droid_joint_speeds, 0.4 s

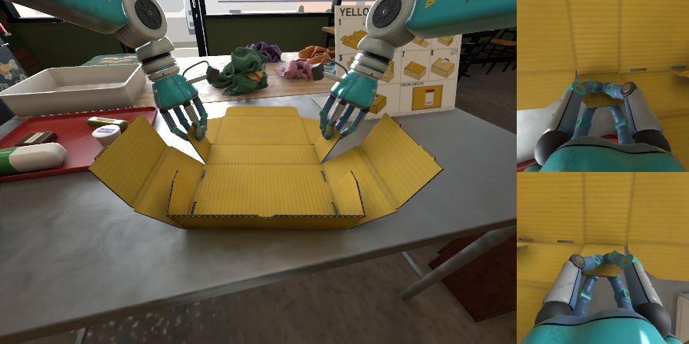R joints 69 33 -75 57 -79 71 -105, 546 -160 55, -12 30 -95, 70 -65 -29, 0, tips 0 -7 122, 8 0 122, 0 7 123, -7 0 122. L joints 79 31 -97 55 -60 61 -107, 544 138 53, -13 -28 -95, -71 -65 29, 0, tips 0 7 122, 8 0 122, 0 -7 122, -7 0 122. Torso joints 492. Base. Head 0 42. Camera 160 0 292, 74 0 -67, 0 -100 0

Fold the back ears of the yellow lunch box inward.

[0.13, -0.05, -0.16, 0.13, -0.20, 0.02, 0.32, 1.00, 0.000, 0.000, 0.000, 0.000, 0.000, 0.000, 0.000, 0.000, 0.000, 0.000, 0.000, 0.000, 0.14, -0.07, -0.16, 0.11, -0.16, -0.02, 0.31, 1.00, 0.000, 0.000, 0.000, 0.000, 0.000, 0.000, 0.000, -0.003, 0.002, 0.000, 0.000, 0.000, 0.000, 0.000, 0.000, 0.000, 0.00, 0.00]
